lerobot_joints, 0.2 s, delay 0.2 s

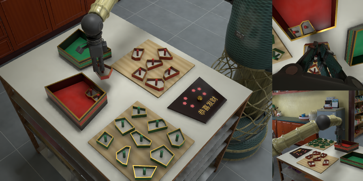R joints 117 28 54 75 -60 -77 58, 899 -195 143, -2 0 -100, -38 -93 0, 11. Torso joints 568. Base. Camera 1271 717 1049, -36 -57 -74, -84 54 0
{"j1.pos": 117.0, "j2.pos": 28.3, "j3.pos": 53.8, "j4.pos": 74.9, "j5.pos": -60.0, "j6.pos": -77.0, "j7.pos": 57.5, "grip.pos": 10, "t1.pos": 567.5, "forward.pos": 0.0, "left.pos": 0.0, "turn_left.pos": 0.0}

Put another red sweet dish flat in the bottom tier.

{"j1.pos": 111.0, "j2.pos": 21.2, "j3.pos": 53.7, "j4.pos": 54.7, "j5.pos": -57.4, "j6.pos": -80.3, "j7.pos": 59.3, "grip.pos": 0, "t1.pos": 567.6, "forward.pos": 0.2, "left.pos": 0.0, "turn_left.pos": 0.0}
